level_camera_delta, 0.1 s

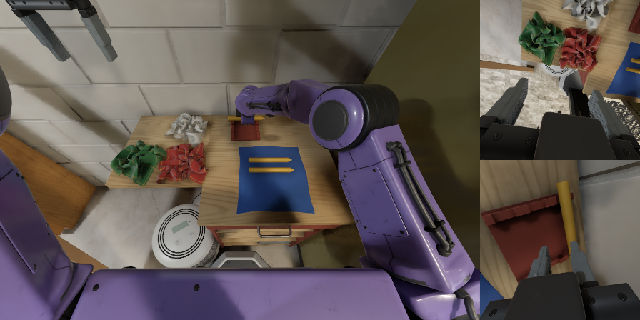R 31 486 580, 0 83 56, 0 -56 83, 32. L -332 145 386, 0 100 0, 100 0 0, 94. Base. Head 0 54. Camera 1412, 0 81 58, 100 0 0

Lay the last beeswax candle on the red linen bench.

R495512525509499500500 L500500500 B500500500 E500499
